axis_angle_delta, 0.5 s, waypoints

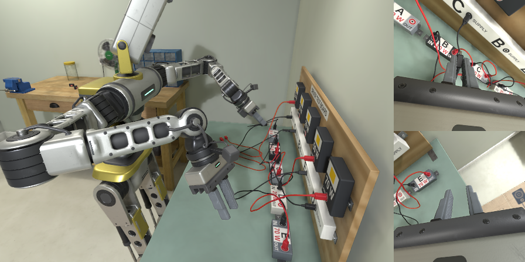R 452 -380 1083, 44 -17 -88, -36 -93 0, 27. L 527 221 1032, 69 9 -72, 35 -91 22, 12. Base. Camera 491 -785 1474, -22 87 -44, 97 24 -3

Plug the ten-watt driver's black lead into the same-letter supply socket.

right position: 0.0 0.0 0.0
left position: 5.8 -10.2 -2.3; rotation: -0.29 -0.07 -0.95 15.7; gripper: 0.0
base: 0.0 0.0 0.0
